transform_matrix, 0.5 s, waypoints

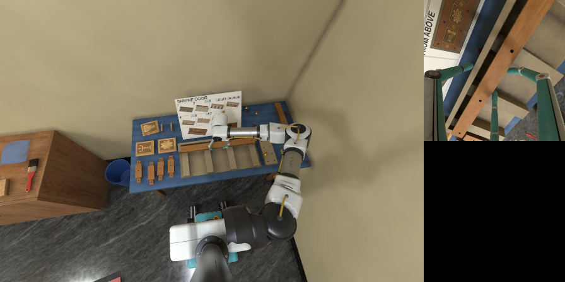R 519 -116 69, 0 0 -100, -100 -1 0, 83, tips 0 -64 199, 34 21 199, -34 21 199. Base. Camera 42 -15 1155, 43 -5 -90, -13 -99 0
matrix: 0.012 -1.000 -0.005 0.519 -1.000 -0.012 0.005 -0.116 -0.005 0.005 -1.000 0.069; gripper: 0.083; thumb: 0.000 -0.064 0.199; index: 0.034 0.021 0.199; middle: -0.034 0.021 0.199
base: 0.000 0.000 0.000

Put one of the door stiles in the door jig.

matrix: 0.013 -1.000 -0.002 0.540 -1.000 -0.013 0.005 -0.116 -0.005 0.002 -1.000 0.069; gripper: 0.071; thumb: 0.000 -0.047 0.200; index: 0.035 0.019 0.200; middle: -0.034 0.019 0.200
